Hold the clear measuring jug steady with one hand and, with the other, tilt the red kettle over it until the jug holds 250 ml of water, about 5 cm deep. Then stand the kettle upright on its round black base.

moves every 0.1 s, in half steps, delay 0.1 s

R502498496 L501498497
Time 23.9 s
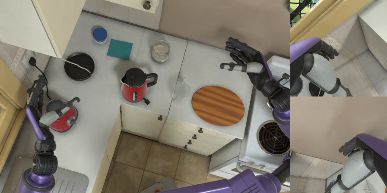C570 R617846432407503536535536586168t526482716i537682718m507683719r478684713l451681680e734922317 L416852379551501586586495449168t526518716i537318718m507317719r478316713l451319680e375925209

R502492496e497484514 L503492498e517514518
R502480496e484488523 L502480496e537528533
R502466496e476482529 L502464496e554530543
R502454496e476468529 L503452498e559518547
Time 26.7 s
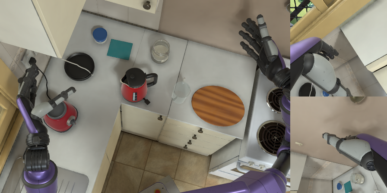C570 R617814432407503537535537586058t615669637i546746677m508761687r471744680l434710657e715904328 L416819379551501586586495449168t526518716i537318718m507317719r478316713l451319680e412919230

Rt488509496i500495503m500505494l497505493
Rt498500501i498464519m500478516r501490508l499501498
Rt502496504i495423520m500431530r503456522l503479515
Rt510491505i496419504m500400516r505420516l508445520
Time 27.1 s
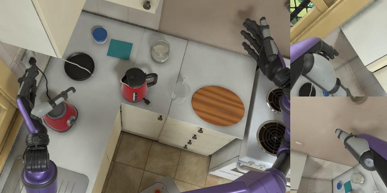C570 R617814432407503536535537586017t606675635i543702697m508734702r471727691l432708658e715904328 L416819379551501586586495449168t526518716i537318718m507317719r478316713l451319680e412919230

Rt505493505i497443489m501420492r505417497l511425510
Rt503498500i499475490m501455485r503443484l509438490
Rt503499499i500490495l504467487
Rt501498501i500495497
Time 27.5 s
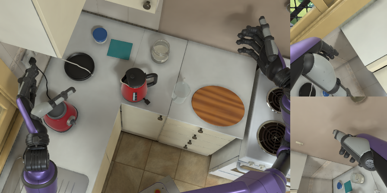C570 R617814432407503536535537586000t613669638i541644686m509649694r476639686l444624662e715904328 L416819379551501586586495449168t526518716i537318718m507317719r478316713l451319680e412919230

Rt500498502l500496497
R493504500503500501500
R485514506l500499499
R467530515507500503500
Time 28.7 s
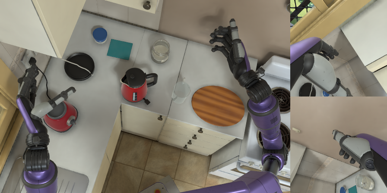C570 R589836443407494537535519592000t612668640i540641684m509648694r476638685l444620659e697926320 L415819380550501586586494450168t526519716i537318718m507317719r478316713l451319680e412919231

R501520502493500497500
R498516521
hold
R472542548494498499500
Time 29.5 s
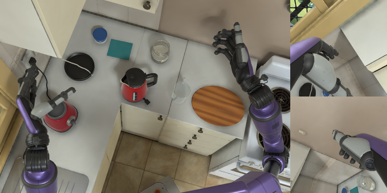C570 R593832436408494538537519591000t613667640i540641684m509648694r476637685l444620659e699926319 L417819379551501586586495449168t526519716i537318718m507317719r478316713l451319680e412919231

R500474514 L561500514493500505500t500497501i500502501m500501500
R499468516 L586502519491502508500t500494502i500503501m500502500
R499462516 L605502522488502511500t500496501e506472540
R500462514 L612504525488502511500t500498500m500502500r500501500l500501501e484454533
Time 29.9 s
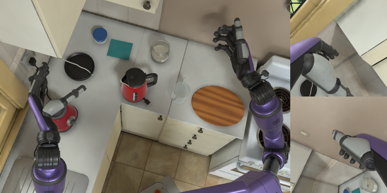C570 R592826440408494538536519591000t613667640i540641684m509648694r476637685l444620659e699921325 L433821383550509586586496450167t527513718i537321719m507319719r478318713l451320681e415917238

R502468513 L610504526488504511500t500502499m500502500r500502500e488452540
R501476509 L609506525485506510500t500501500i500502500m500503500r500502500l500501500e480444538
R502488503 L611506523485508510500r500503500l500501500e482438541
L609502525486506512500t500498501i500502500m500503500l499500500e477428540
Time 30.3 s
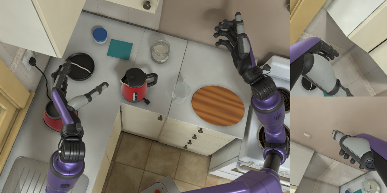C570 R592821443408494538536519591000t613667640i540641684m509648694r476637685l444620659e699917330 L455823388549520585587497450166t527514717i537323720m507322719r478321713l452327684e414906246

L611506523486506512500t500496501i500500501m500501500r500502500l499497499e476420543
L608504523486506512500t500499500i500501500m500502500r500502500l499497499e477412545
L605506522485508510500t500498500i500502500r500502500e476402543
L600504521485508510500t500501499i500500499m500502500r500502500e473388538
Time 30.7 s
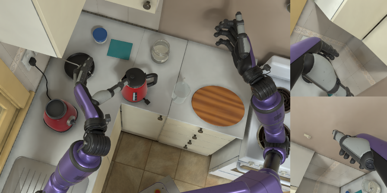C570 R592821443408494538537519591000t613667640i540641684m509648694r476637685l444620659e699917330 L478825393548530582586499450161t527511718i537325720m507324719r478323713l451326684e411888257

L577502517487506509500t499497500i500501500e485412532
L554500511490506507500t499500500m500501500e501452523
L529502504i500501500
hold
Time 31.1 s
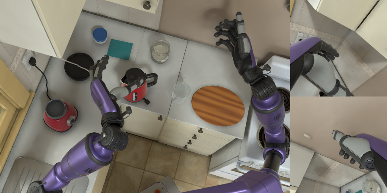C570 R592821443408494538537519591000t613667640i540641684m509648694r476637685l444620659e698917330 L491827396548537580586500448159t526511718i537326720m507325719r478324713l452327684e411875264

hold
L499496496
hold
hold
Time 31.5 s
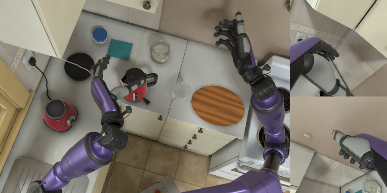C570 R592821443408494538537519591000t613667640i540641684m509648694r476637685l444620659e699917330 L491827396549538579585500447159t526511718i537326719m507325719r478324713l452327684e411875263

L505498497
R504496495 L505496494
hold
hold
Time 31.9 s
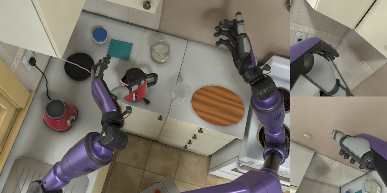C570 R592821443408494538537519591000t613667640i540641684m509648694r476637685l444620659e699917330 L491827396549538579585500447159t526511718i537326719m507325719r478324713l452327684e411875263

hold
hold
R502496496 L503496498
R502488496e471500515 L502488496e524526503
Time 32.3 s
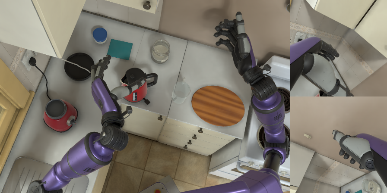C570 R592821443408494538536519591000t613667640i540641684m509648694r476637685l444620659e699917330 L491827396549538579585500447159t526511718i537326719m507325719r478324713l452327684e411875263

R503476498e455496516 L502476496e547538509
R503464498e448486516 L503464498e557532509
R502454496e449474518 L503454498e560518510
R502444496e451466521 L505446497e561510511
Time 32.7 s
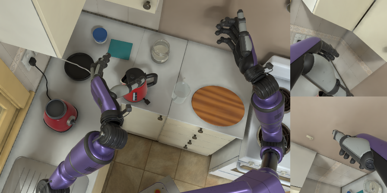C570 R592814443408494538536519591000t613667640i540641684m509648694r476637685l444620659e691915331 L491820396550538578584499446159t526511718i537326719m507325719r478324713l452327684e421879266

R501446497e458464519 L503448498e554502509
R501450497e462464516 L502452499e547494504
R503456498e464466510 L503456498e540492502
R503456498e467466508 L503454498e537488501
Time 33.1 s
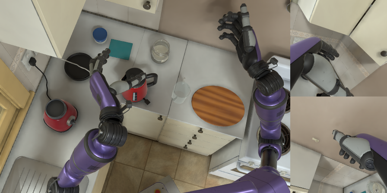C570 R592803443408494538536519591000t613667640i540641684m509648694r476637685l444620659e686907333 L491809396550538578584499446159t526511718i537326719m507325719r478324713l452327684e432876268

R502454496e468466510 L503456498e534486501
R502458496e470466509 L503458498e532486500
R501458497e470466509 L502460496e530484498
R502456499e468464510 L503456498e533484499
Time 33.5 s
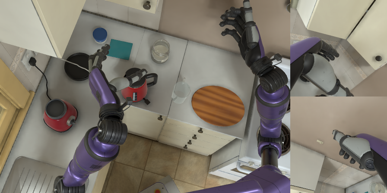C570 R592795443408494538536519591000t613667640i540641684m509648694r476637685l444620659e682900334 L491801396550538578585499447159t526511718i537326719m507325719r478324713l452327684e439872268

R503454498e468464510 L501454497e533480499
R505458497e471464508 L503458498e533480499
R502458496e468464507 L503456498e533480499
R501456497e465464509 L503454498e539478500
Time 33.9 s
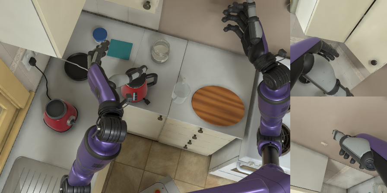C570 R592786443408494538536519591000t613667640i540641684m509648694r476637685l444620659e678892334 L491791396550538578584500446159t526511718i537326719m507325719r478324713l452327684e446867269

R501456497e465464509 L502458496e542480501
R503458498e465464509 L502458496e546482500
R503464498e462470504 L503464498e549484498
R503472498e461476500 L503472498e552492494
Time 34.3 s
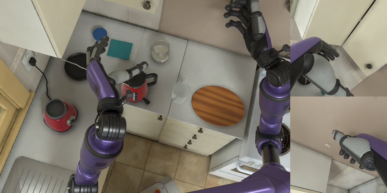C570 R592777443408494538536519591000t613667640i540641684m509648694r476637685l444620659e673885334 L491783396550538578584499446159t526511718i537326719m507325719r478324713l452327684e457862269

R502484496e462490502 L503486498e550502495
Re468500507 Le532508497
R502498499
hold
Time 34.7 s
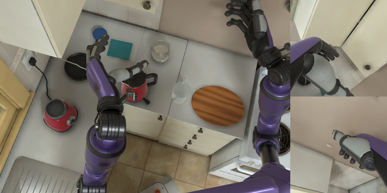C570 R592776443408494538537519591000t613667640i540641684m509648694r476637685l444620659e670884334 L491782396549538578585499447159t526511718i537326719m507325719r478324713l452327684e464863269

hold
R492506498501500502500
R478522503502500503500
R457544512505498507500
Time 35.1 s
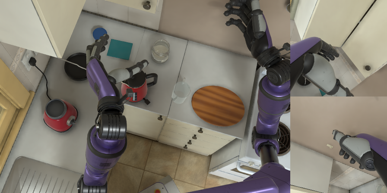C570 R590778443408493538536518591000t613667640i540641684m509648694r476637685l444620659e668886332 L492782395549538579585500447159t526511718i537326719m507325719r478324713l452327684e464863268

R441560516507496507500
R433572515506498508500
R431576509505500507500
R429580505503502508500
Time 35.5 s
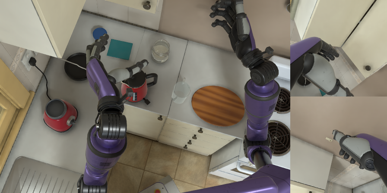C570 R576792447407488535533515593000t613667640i540641684m509648694r476638685l444620659e658896322 L491782396549538578585499447159t526511718i537326719m507325719r478324713l452327684e464863269

R427580504503502508500e429540449
R427584504502502506500
R428582501501504504500
R428582498501504504500e431526455
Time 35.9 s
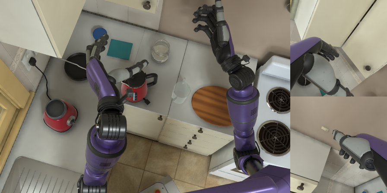C570 R561809449408484535533513594000t613667640i540641684m509648694r476638685l444620659e647905309 L491782396549538578585500447159t526511718i537326719m507325719r478324713l452327684e464863269

R425580493501504502500e463518467
R427582492501504502500e484512477
R431584491501504502500e485508481
R433584488500502500500e489506484
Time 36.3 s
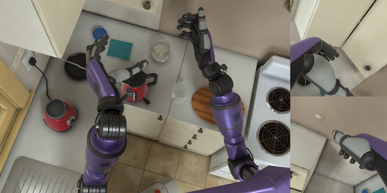C570 R545826449409481536535510593000t613667640i540641684m509648694r476637685l444620659e645909300 L491782396549538579585500447159t526511718i537326719m507325719r478324713l452327684e464863269

R436586481501502497500e474508479
R440588476502500496500
R442590472501500494500
R450590469501500494500
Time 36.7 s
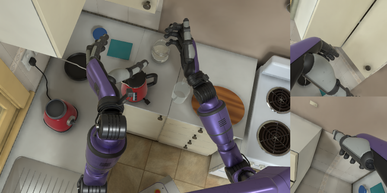C570 R532845445408482536536506593000t613667640i540641684m509648694r476637685l444620659e640912291 L491782396549538579585500447159t526511718i537326719m507325719r478324713l452327684e464863269

R455590466500500493500
R457592462502498492500
R460588459503496493500
R466586458500496493500
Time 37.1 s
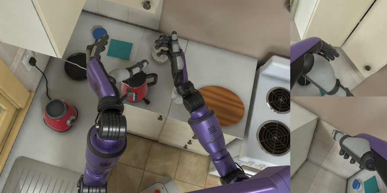C570 R522864438407486535535501594000t613667640i540641684m509648694r476637685l444620659e637915280 L491782396549538579585500447159t526511718i537326719m507325719r478324713l452327684e464863269

R468576457498496494500
R475556464499496496500
R483538475499496496500
R491518487
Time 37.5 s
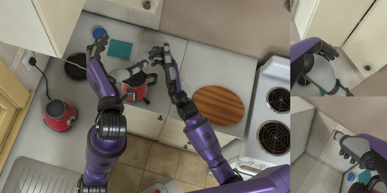C570 R516878431406489533533500594000t613667640i540641684m509648694r476637685l444620659e636916273 L491782396549538579585500447159t526511718i537326719m507325719r478324713l452327684e464863269

hold
hold
hold
hold
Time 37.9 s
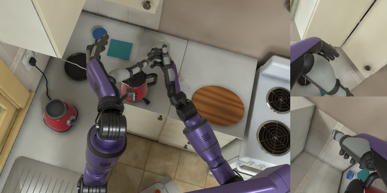C570 R515879431406489533533500594000t613667640i540641684m509648694r476637685l444620659e636916273 L491782396549538579585500447159t526511718i537326719m507325719r478324713l452327684e464863269

R503498498
R502504499
R499514498500502500500
R496530501500506500500
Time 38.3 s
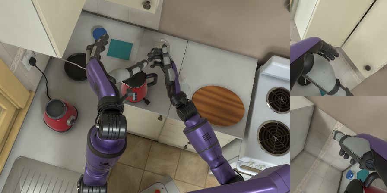C570 R515880431406490533533500594000t613667640i540641684m509648694r476638685l444620659e636916273 L491782396549538579585500447159t526511718i537326719m507325719r478324713l452327684e464863269

R493546500500510500500
R490556500500510500500
R490562500500508500500
R494562502498508501500
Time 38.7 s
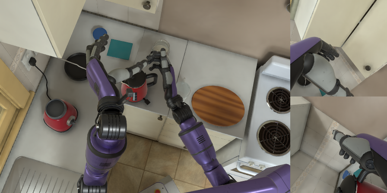C570 R514891432408490538538499592000t613667640i540641684m509648694r476637685l444620659e627916267 L491782396549538579585500447159t526511718i537326719m507325719r478324713l452327684e464863269

R497564499
R495560496
R498560497
R498554497497502499500
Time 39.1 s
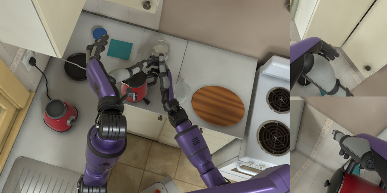C570 R512905432409489540540499592000t613667640i540641684m509648694r476637685l444620659e623916264 L491782396549538579585500447159t526511718i537326719m507325719r478324713l452327684e464863269

R499548498
R498536497
R498528497
R499520498
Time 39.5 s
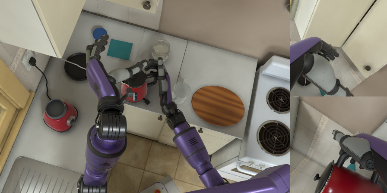C570 R512914432409489541541500591000t613667640i540641684m509648694r476637685l444620659e622916265 L491782396549538579585500447159t526511718i537326719m507325719r478324713l452327684e464863269

R501512497
R501506497
hold
hold
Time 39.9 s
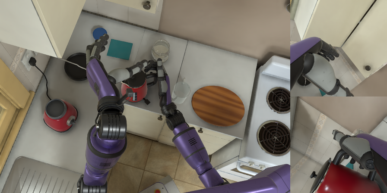C570 R512916432409490541541500591000t613667640i540641684m509648694r476637685l444620659e622916265 L491782396549538579585500447159t526511718i537326719m507325719r478324713l452327684e464863269

R502498499
hold
Ri499477487m500474487r502476487l503482488
hold
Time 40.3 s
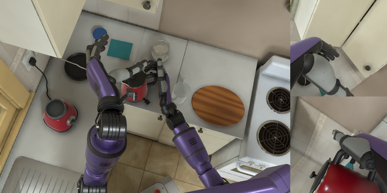C570 R512916432409490541541500591000t613667640i540634681m509640691r477630682l445614656e622916265 L491782396549538579585500447159t526511718i537326719m507325719r478324713l452327684e464863269

Ri499479486m500477485r501478485l502483487
Ri500483484m500481482r501482483l502486486
R501498497i500485483m500483482r501484482l501488485
Ri500487483m500485481r500486481l501490484
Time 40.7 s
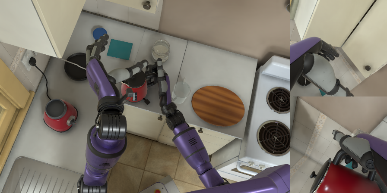C570 R512916432409490541541500591000t613667640i540605657m509608666r479600657l448591635e622916265 L491782396549538579585500447159t526511718i537326719m507325719r478324713l452327684e464863269

Ri500490482m500489480r500490481l500493484
Ri500490482m500489480r500490480l500498497
Ri500493490m500488479r500490480l500502506
Ri500503505m500489478r500490479
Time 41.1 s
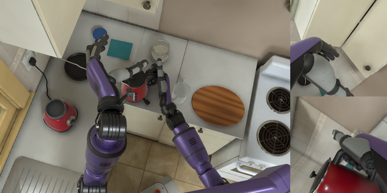C570 R511916432409490541541500591000t613667640i539592637m509592639r479586631l449586627e622916265 L491782396549538579585500447159t526511718i537326719m507325719r478324713l452327684e464863269

Ri500501500m500499499r500499499l500500499
Rt497501500i500500499m500500501r500500501l500499499
Rt494503499i500499499m500500501r500500501l500499499
Rt492504499i500499499m500500499r500501500l500499499
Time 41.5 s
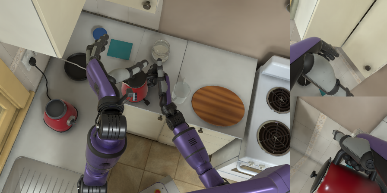C570 R512916432409490541541500591000t610669639i539593639m509588633r479582625l449587628e622916265 L491782396549538579585500447159t526511718i537326719m507325719r478324713l452327684e464863269

Rt492504498r500501500
Rt492503498m500500499r500500499
Rt493503498
Rt495502499r500499498
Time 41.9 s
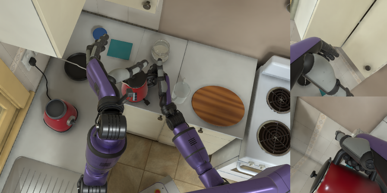C570 R512916432409490541541500591000t599673637i539593638m509588631r479582624l449586627e622916265 L491782396549538579585500447159t526511718i537326719m507325719r478324713l452327684e464863269

Rt496502499i500499499m500500499
Rm500500499r500500499
hold
Rt499500500m500500499r500500499
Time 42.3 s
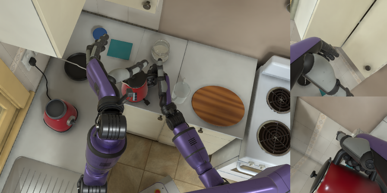C570 R512916432409490541541500591000t596675636i539592637m509588630r479582622l449586627e622916265 L491782396549538579585500447159t526511718i537326719m507325719r478324713l452327684e464863269

Ri500499499m500500499
Rt499500500m500500499r500500499
R501496497m500500499
Rm500500499r500500499
Ri500500499m500500499
Rm500500499r500500499
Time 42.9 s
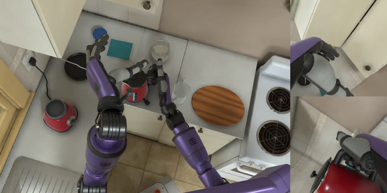C570 R511916432409490541541500591000t594675636i539591636m509588628r479582621l449586627e622916265 L491782396549538579585500447159t526511718i537326719m507325719r478324713l452327684e464863269

Rm500500499
R502494496497500499500i500500499m500500499r500500499
R502490496494500499500m500500499
R501484494491500497500m500500501r500500501l500500499
R498474494488498493500i500500499m500501500
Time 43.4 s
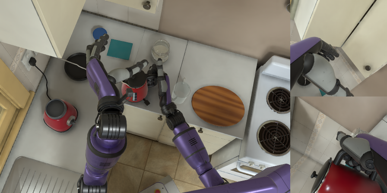C570 R511916432409492541540504591000t594675636i539591636m509588627r479582620l449586627e622916264 L491782396549538579585500447159t526511718i537326719m507325719r478324713l452327684e464863269

R499450498489496488500l500499499
R505426504493498483500i500500498l500499498 L503498493
R513400508497500478500i500500498e501496540 L507512488499502503500e469504490
R522384507502504474500i500500498m500500499r500501500e513496554 L510530483499504503500e436508478
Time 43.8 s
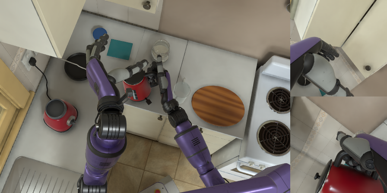C570 R512906432408504540540504592000t594675636i539589638m509588628r479583620l449585624e624916264 L492783396549538578584500447159t526511718i537326719m507325719r478324713l452327684e462863268

R536384507504510473500i500500498l500499498e511496551 L510552476497506502500e401514461
R547398502505514475500i501500495m500499497r500499497l500499499e518496551 L513574469495510503500e376512447
R558412499504516478500r500499497e535496558 L515590465493514505500e363506434
R567418498504518481500i500500495l500500499e557494572 L518596463493516505500e359496429
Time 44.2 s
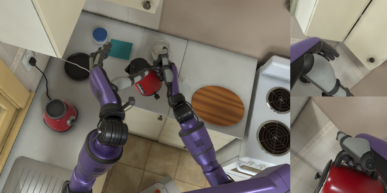C570 R522887434416521550550494586000t594675636i539588636m509587626r479584617l449584623e629916268 L494798390551541576582501443159t526511718i537326719m507325719r478324713l452327684e440866258

R575422500501514484500i500500495m500500497r500500498e587488595 L520598462491516504500e362482430
R580428503500510486500r500500498e596482604 L520600462491516504500e377474434
R582434509500504486500i500500496m500500497l500500499e590478599 L521600466489516505500e415494440
R583436511500498486500r500500498e579476587 L524600471489516505500e457518445
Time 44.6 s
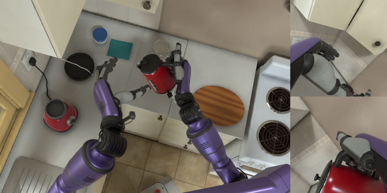C570 R540875436425529560559487580000t594675636i539586634m509587623r479584614l449585622e646915279 L499819383556545570577502437159t526511718i537326719m507325719r478324713l452327684e418865245

R588438515500492486500i500500496m500500497r500500498e582472580 L527600476491516504500e482530452
R595442518499488484500i501500496l500500499e597464584 L534600482492514506500t500501500i500501500r500501500l500499499e491534455
R600454519499484484500m500500497r500500498e603460572 L537600487493512505500t500497500i500503500m500501500e500532464
R600466519500478483500i500500497e595460554 L540598494493510505500t500498500i500501500m500502500r500501500l499498499e507530471
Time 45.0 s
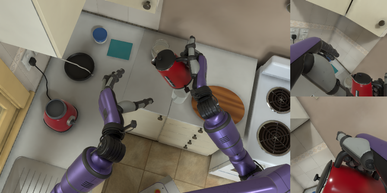C570 R558866439424536555551481584000t594675636i539585632m509586621r479584612l449585621e667909288 L505841380561550562571501429158t526510718i537328719m507325719r478325713l453331686e416872235

R598486515500474483500m500500497r500500498l500500499e598458537 L543598499495508503500t500497500i500502500r500501500e514530478
R594504510502474482500i500499497e601454530 L546594503497506502500t500500499i500499500r500502500l499496498e521526485
R591526505503476483500m500500497r500500498e592456514 L548592510497506502500m500501500r500501500
R585542500504478485500l500500499e581458505 L550590517497506502500i500501500r500501500
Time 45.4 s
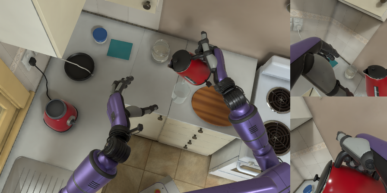C570 R576869441419543539530474592000t594675636i539583630m509584620r479584611l449585620e692900288 L515862381563553556566501425155t526508717i537328719m507327719r478327713l452331686e420879231

R576556494504480485500i500499497m500500497r500500498e588448508 L551586521497504502500i500501500m500501500r500501500
R568564492501484484500e596432519 L551582521497504502500t500499500i500501500m500502500r500502500l499496498
R559570491501488484500m500500497r500500498l500500499e589426527 L553582524498504504500
R551568487501490487500i500499497e576426533 L554582526499504503500t500498500m500501500l499497499
